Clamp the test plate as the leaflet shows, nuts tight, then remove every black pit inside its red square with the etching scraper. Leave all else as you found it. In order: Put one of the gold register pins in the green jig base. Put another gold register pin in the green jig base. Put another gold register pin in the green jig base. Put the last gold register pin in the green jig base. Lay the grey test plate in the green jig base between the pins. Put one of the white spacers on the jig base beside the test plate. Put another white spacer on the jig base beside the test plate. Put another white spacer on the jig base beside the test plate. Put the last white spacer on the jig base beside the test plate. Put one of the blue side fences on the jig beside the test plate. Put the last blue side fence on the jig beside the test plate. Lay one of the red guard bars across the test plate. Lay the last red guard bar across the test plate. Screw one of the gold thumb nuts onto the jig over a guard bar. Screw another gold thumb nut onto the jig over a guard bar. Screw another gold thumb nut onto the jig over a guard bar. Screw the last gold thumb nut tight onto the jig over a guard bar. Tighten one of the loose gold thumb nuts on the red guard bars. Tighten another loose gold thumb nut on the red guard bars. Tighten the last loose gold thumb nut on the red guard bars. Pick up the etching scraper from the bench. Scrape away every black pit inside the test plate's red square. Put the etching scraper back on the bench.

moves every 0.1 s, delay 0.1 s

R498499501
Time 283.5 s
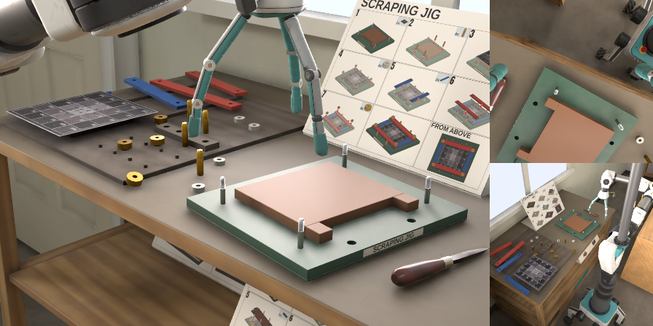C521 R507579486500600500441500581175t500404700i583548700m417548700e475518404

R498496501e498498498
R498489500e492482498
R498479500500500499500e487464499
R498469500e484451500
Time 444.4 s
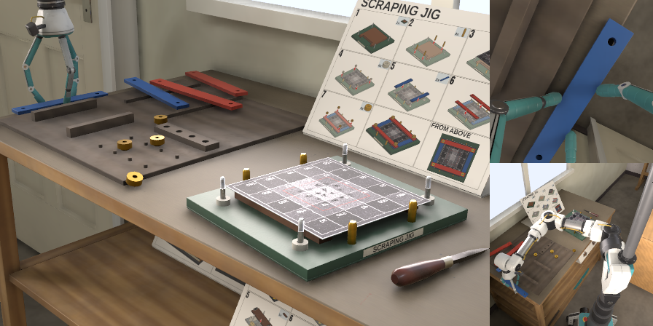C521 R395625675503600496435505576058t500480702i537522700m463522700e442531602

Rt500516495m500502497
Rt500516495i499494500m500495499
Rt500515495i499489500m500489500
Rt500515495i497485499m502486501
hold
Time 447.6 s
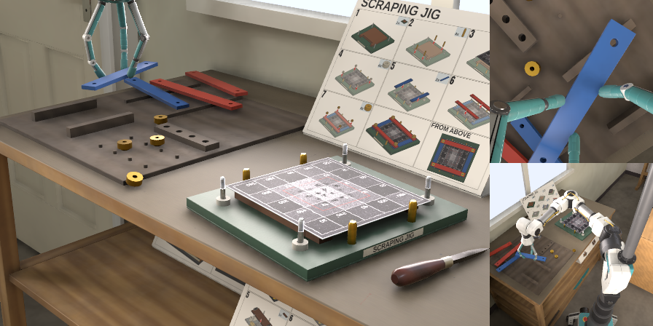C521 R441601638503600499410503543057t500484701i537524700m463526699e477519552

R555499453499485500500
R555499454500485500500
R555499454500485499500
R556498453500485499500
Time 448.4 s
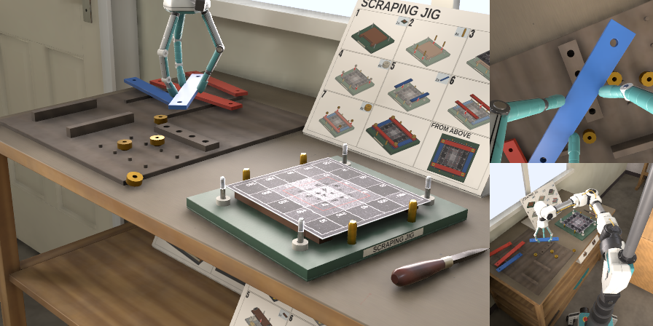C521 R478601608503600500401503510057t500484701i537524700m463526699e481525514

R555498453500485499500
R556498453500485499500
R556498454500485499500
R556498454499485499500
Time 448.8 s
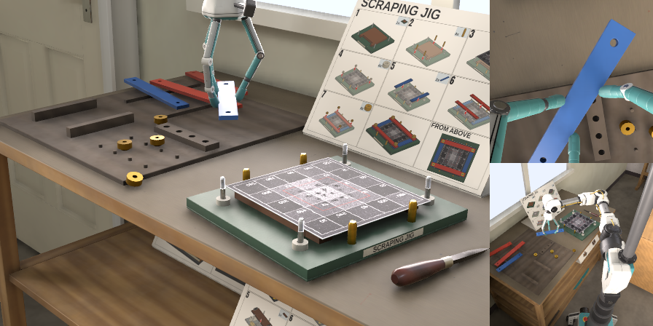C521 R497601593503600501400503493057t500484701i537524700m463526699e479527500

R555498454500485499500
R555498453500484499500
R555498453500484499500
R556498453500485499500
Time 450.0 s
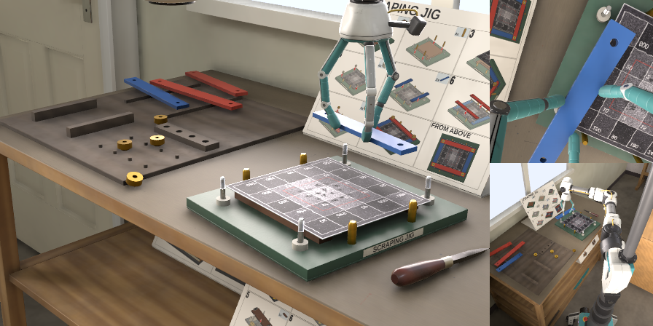C521 R551601549503600503416504446057t500484701i537524700m463526699e476526490

R513518488
R503514496500498499500
R499507499500499499500
Re500509502
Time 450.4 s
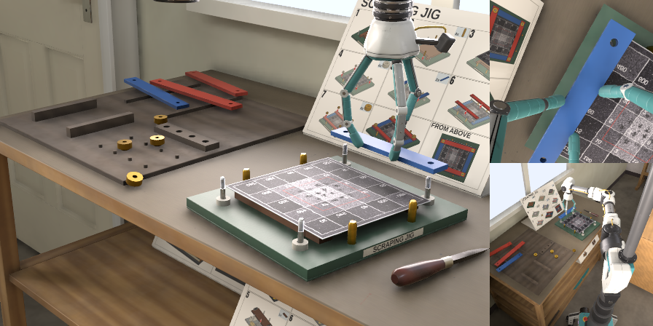C521 R556607545503600502419504441057t500484701i537524700m463526699e476526491

R498498499500500499500
hold
hold
R498500500
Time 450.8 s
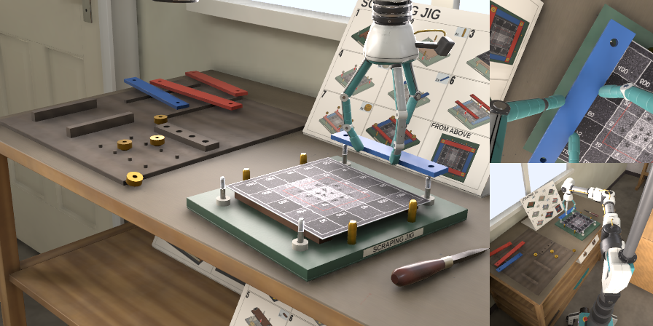C521 R556607545504600502419505441057t500484701i537524700m463526699e476526491

R497502500500501501500
R497503500499501502500
R497503500499501502500
R498503499
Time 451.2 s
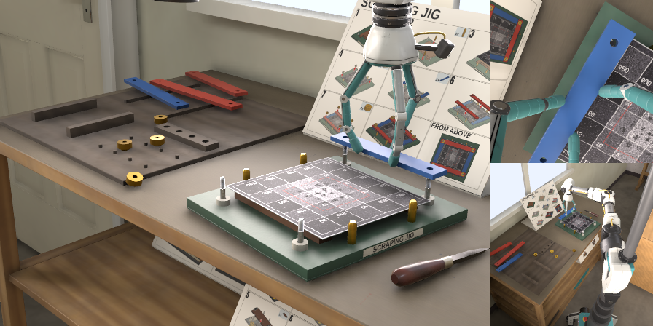C521 R556609545502600502419503442057t500484701i537524700m463526699e476526492

R498504499
R498504499
R498503500
hold
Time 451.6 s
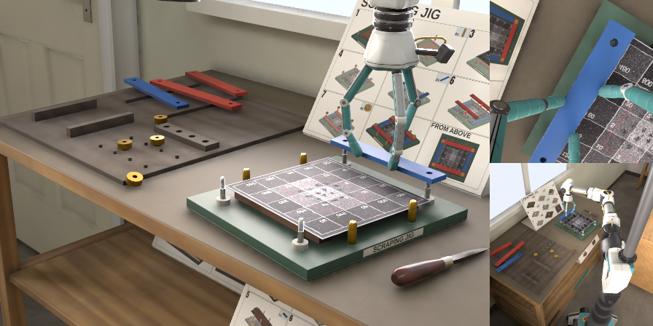C521 R556610545502600501419502442057t500484701i537524700m463526699e477526493

R498500500
hold
hold
hold
R498499499
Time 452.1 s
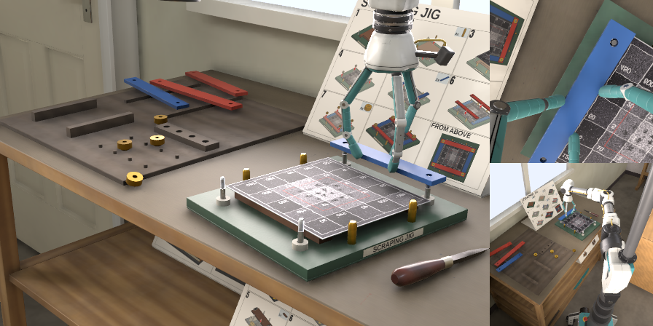C521 R556611545502600501419502442057t500484701i537524700m463526699e477526493

R498500499
R498503499
R498505499
R498506500
R498505500
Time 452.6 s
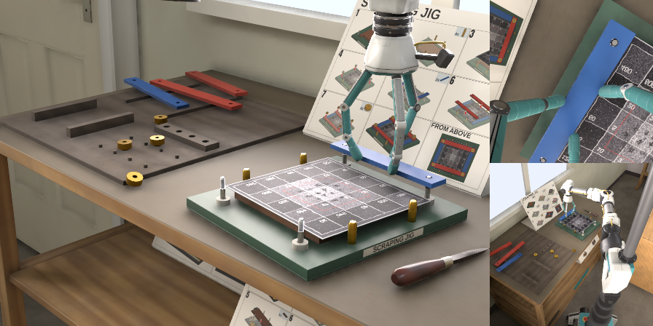C521 R556613545502600501419502442057t500484701i537524700m463526699e477526493

R498505500
R498504499
R498503499
hold
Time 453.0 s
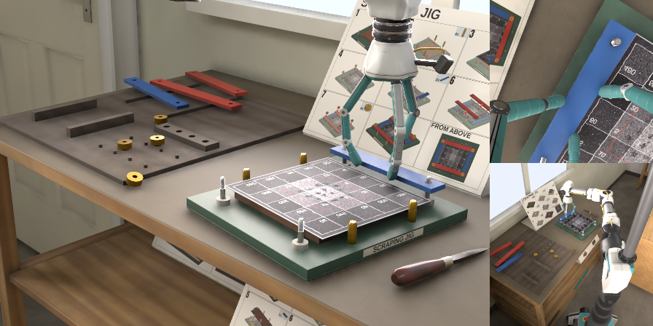C521 R556614545502600501419503442057t500484701i537524699m463526699e477527494

hold
hold
hold
hold
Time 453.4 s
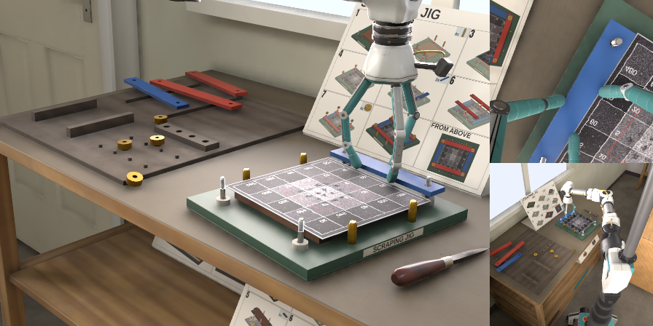C521 R556615545502600501419503442057t500484701i537524700m463525699e477527494

hold
Rt500493499i499494500m500492500
Rt500495498i499492500m500488500
Rt500495498i499490500m501486500
Rt500494498i499490499m502486499
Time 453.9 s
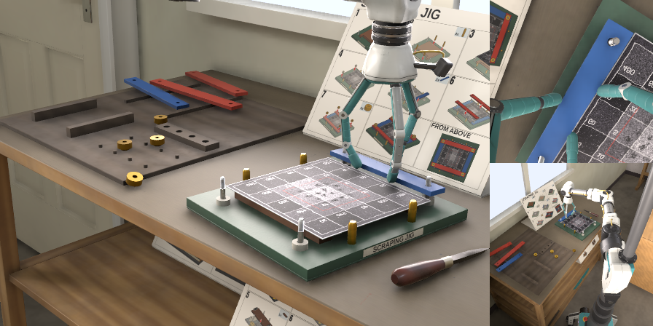C521 R555615545502600501419502442058t500479699i537521700m462522700e477527493

Rt500489501i499491499m503487499
Rt500489502i499493499m504488498
hold
hold
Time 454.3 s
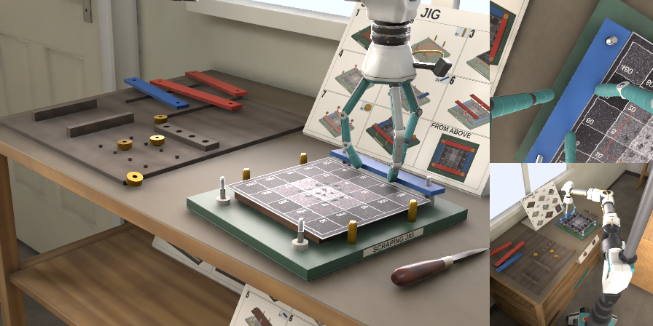C521 R555615544502600501419502442065t500466700i537519699m463520700e477527493

hold
R499498501
R497498499
R497498499
hold
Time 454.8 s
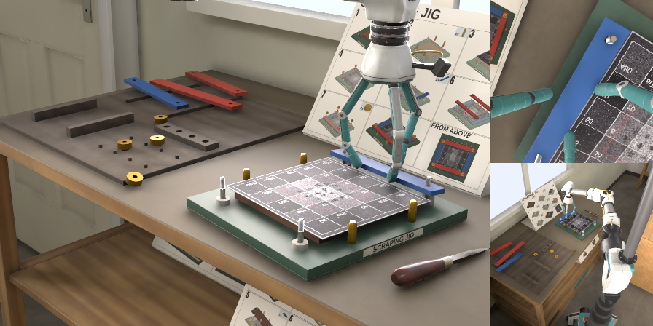C521 R555615544502600501419502442064t500466700i537517699m463517699e476526492

Ri500508500m500507500
Ri500512501m500511501
Ri501513501m500513501
Rt500501500i501501500m500503500
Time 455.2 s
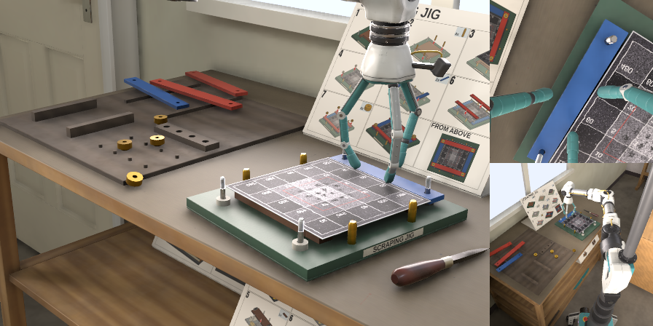C521 R555615545502600501419502442071t500466700i536528700m464528700e476526492

R497490499500501500500t500502500i500494500m500495500
R497476499m500493500
R492466507500507501500i500496500m500495500
R482463521500517501500
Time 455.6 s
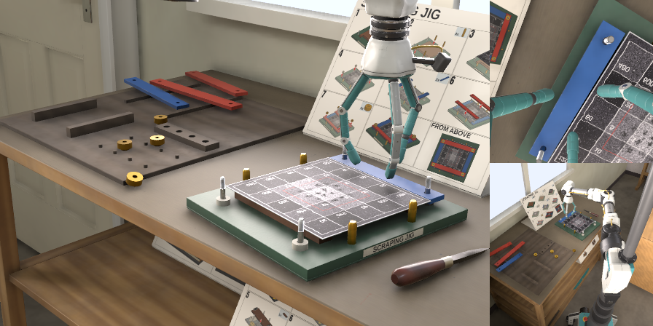C521 R555610545502600501418502443066t500468700i537522700m463522700e476526491

R471470536500526501500
R463481547500532501500
R458490552500534501500
R456496554500534501500
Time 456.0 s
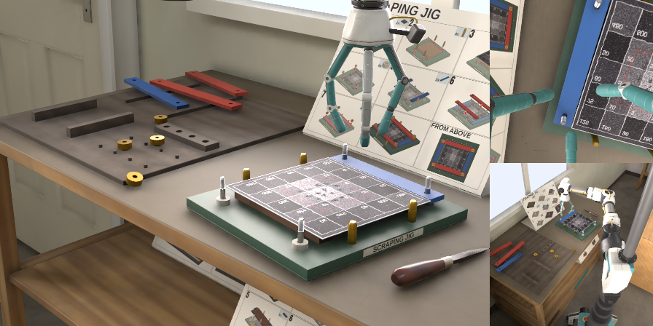C521 R545603558501600501404502472065t500468700i537521700m463521700e476526492

R456498555500534501500
R456498555500534501500
R456498555500535501500
R456498555500535502500
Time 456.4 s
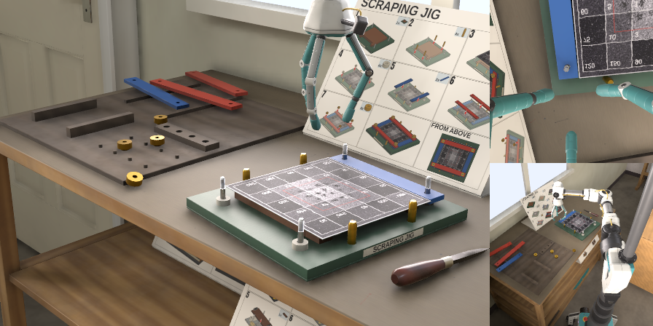C521 R531602576501600500400501509065t500468700i537521700m463521700e478526498

R457498555500535502500
R457498555500535501500
R457498555500535501500
R456498555500535501500
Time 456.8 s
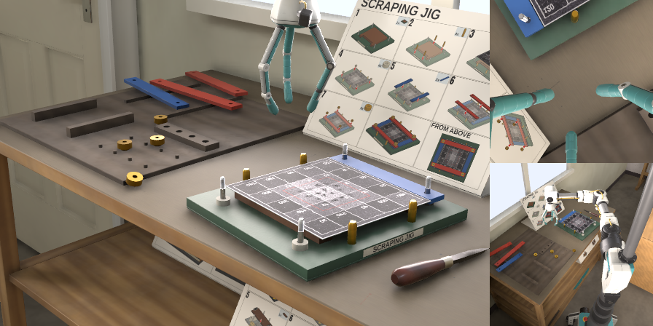C521 R518602594500600500411500547065t500468700i537521700m463521700e481527509

R456498555500535501500e505500541
R456498555500534501500e504498545
R457498555499534500500
R457498554499534500500
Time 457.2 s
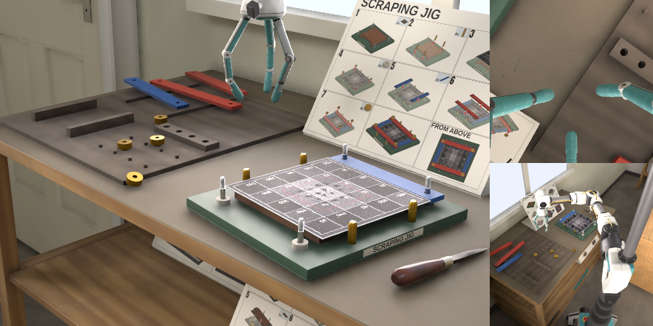C521 R504602612499600499435500576065t500468700i537521700m463521700e482526522

R456498554499535500500
R456498554500535500500
R456498554500535500500
R456498555500535501500
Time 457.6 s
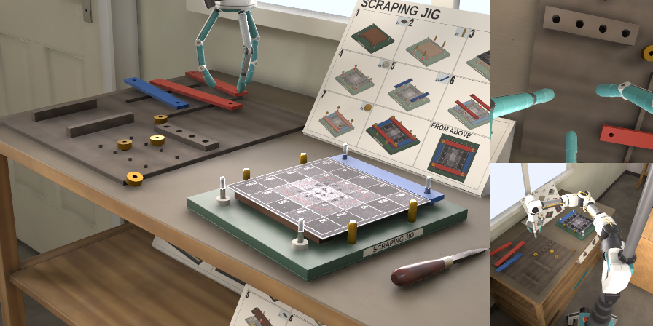C521 R490602629499600499469501595065t500468700i537521700m463521700e481527539

R457498555499535501500
R456498555499534500500e485499554
R457498555499534500500
R457498555499534499500
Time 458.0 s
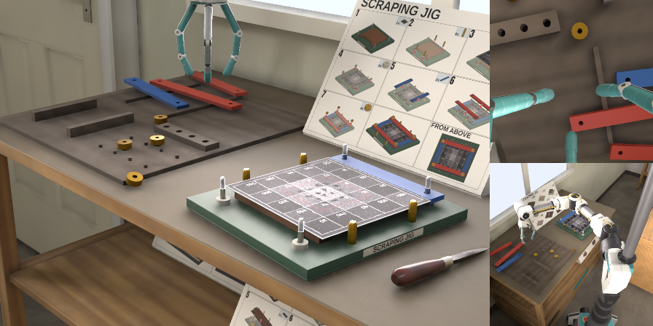C521 R477602647497600498507503600065t500468700i537521700m463521700e476527557

R457497554499535500500
R456498554499535500500
R456498554500535500500
R456499554500534499500e464500554
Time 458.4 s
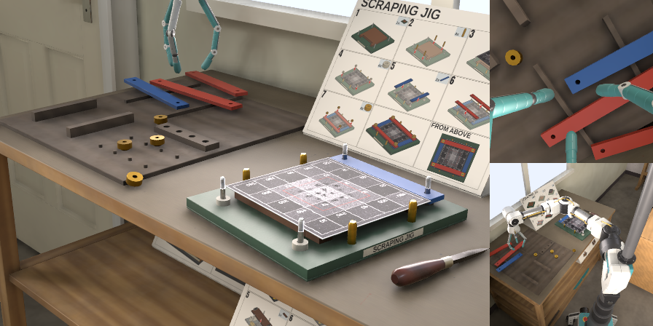C521 R463602665496600497544504589065t500468700i537521700m463521700e468527575

R459502551499533499500
R463507546499530499500
R471514535499525499500
R482518522500517499500
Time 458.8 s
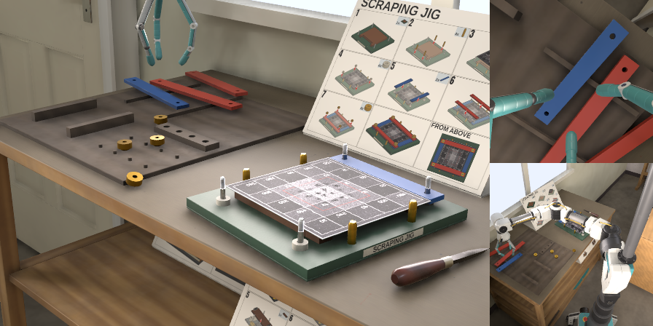C521 R451604681496600496572505569065t500468700i537521700m463521700e455528591

R491517509501510500500
R496511502501505500500
hold
hold
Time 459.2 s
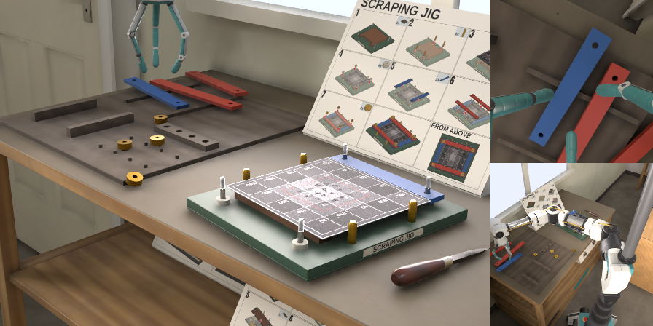C521 R449609684496600497578505562065t500468700i537521700m463521700e453530593

hold
hold
R501507494502499501500
R503516489503499502500
R504525486504499503500
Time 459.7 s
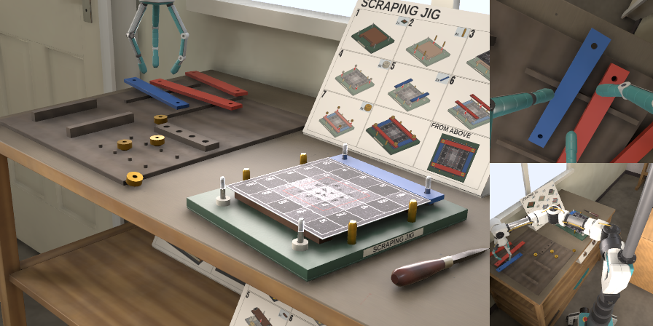C521 R449610684495600498578505562065t500468700i537521700m463521700e455531591

R504528488504500503500
R502525493503500502500e507512491
R499521496
R499513498
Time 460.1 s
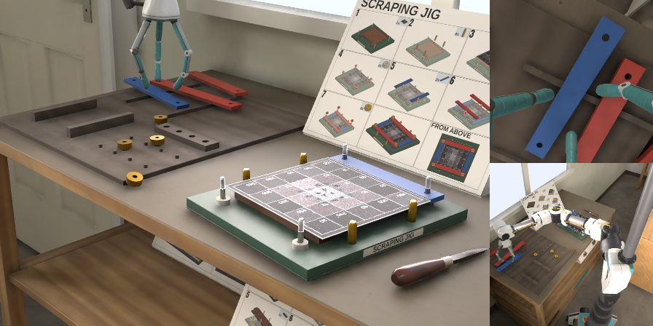C521 R450619680493600502578505563065t500468700i537521700m463521700e458535587

hold
hold
hold
hold
